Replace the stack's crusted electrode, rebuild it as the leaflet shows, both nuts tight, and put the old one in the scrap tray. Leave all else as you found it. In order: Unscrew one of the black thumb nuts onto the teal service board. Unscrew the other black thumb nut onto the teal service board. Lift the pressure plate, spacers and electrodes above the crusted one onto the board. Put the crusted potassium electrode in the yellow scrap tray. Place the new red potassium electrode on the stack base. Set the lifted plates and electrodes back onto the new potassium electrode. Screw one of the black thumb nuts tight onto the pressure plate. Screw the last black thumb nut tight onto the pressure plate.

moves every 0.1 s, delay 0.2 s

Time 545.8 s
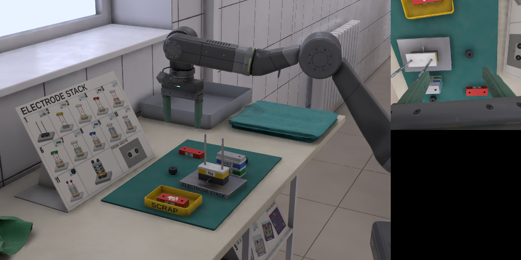C521 R489641638500600500413500550087e574582600

R509501556
R509505555501502500500
R508516549501502500500
R506532539
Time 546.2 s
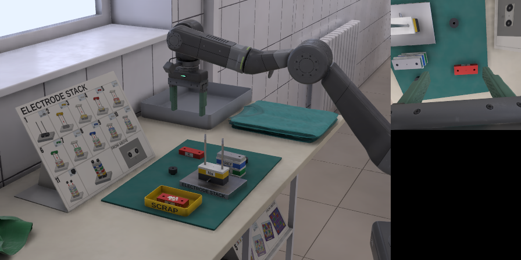C521 R492641661500600499414500552087e571589613

R504544525
R503550511
R502545502
R501533499
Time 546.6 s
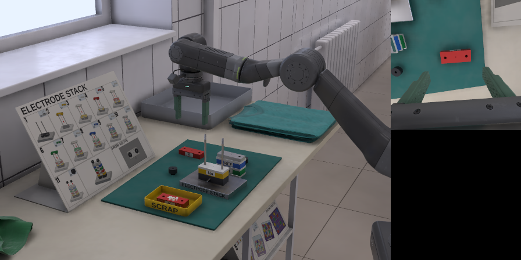C521 R494657679500600500415500553087e568597623

R500519498
R501507498500501500500
R501500499
hold
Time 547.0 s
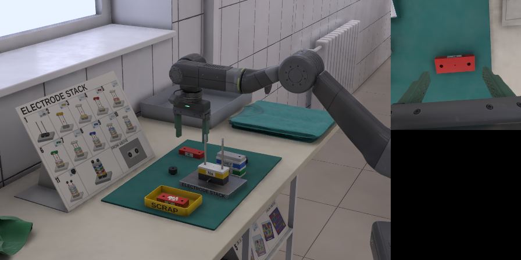C521 R494670680500600500415500553087e568598624

hold
R501508499500500500507
R501517498
R501519498
R501515498
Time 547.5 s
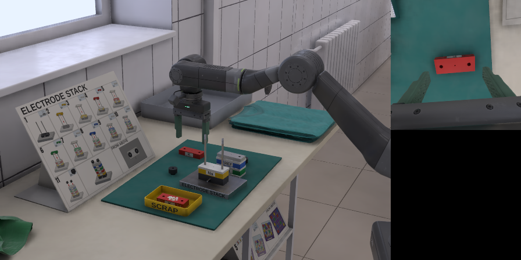C521 R494670680500600500416500554087e568599624

R501512499
R501509499
R501505499
hold
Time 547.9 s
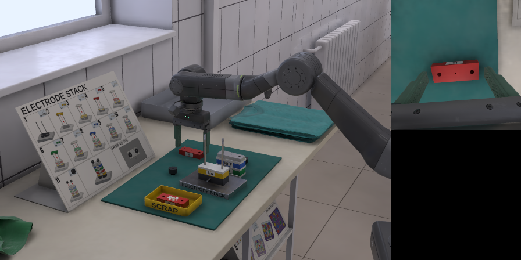C521 R495678679500600500416500554094e567600624

hold
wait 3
R501498499
hold
hold
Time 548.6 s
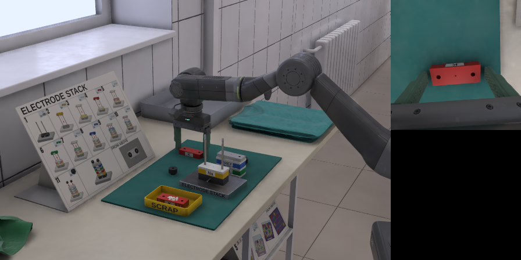C521 R495680679500600500416500554094e566601624

hold
R500499499500500501492
hold
hold
R501499499501500500492
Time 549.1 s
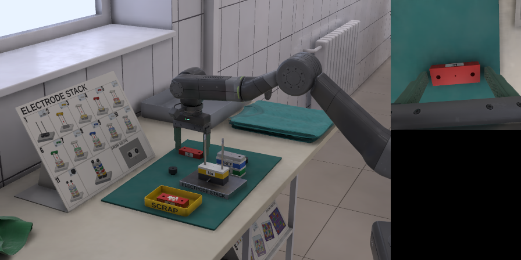C521 R494680679500600500416500554094e567600624

hold
R501499498500500500492
hold
R501499499500500500492
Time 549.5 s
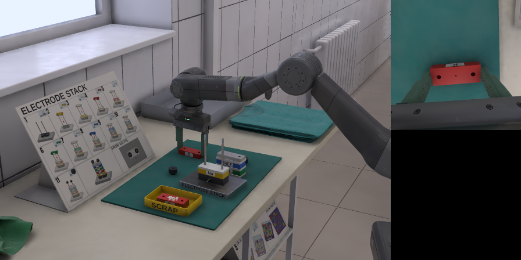C521 R494680679499600500416499554080e567600624

R501492499
R501479499
R503465493
R505456484
R508454473
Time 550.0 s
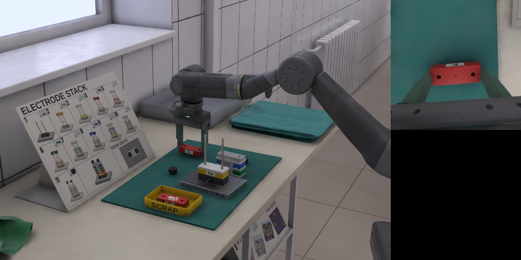C521 R495676679500600500416500554079e567599624

R511460464
R513466458
R513469455
R514470454
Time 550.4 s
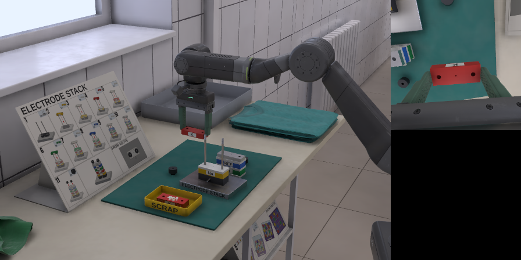C521 R498658668499600500416499554079e574587616

R514471453
R514472453
R514472454
R514478455
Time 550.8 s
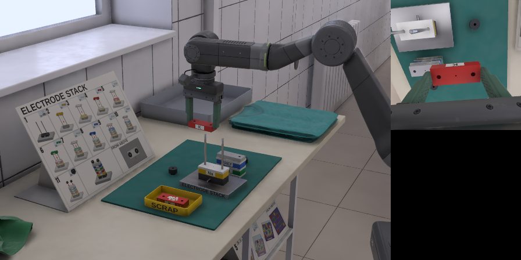C521 R503645648499600501416499554079e585574604

R514489456
R510502466
R505513484
R501514496
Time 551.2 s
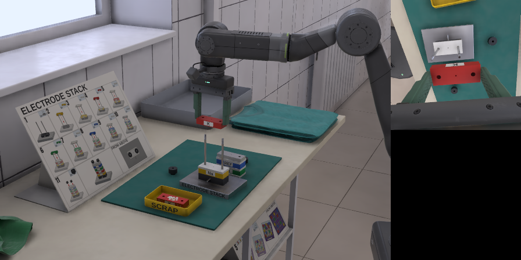C521 R510637629499600501416499554079e595566594

R501507500
hold
hold
hold
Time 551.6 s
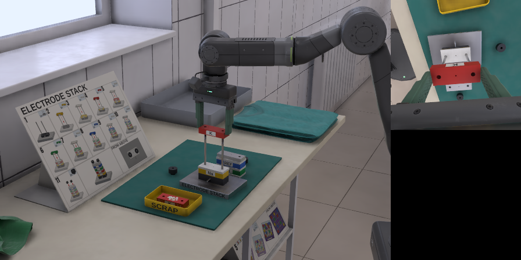C521 R510641624500600500416500554079e596565592

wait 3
R501500500
hold
hold
R501499500
hold
R501502500
R501505500
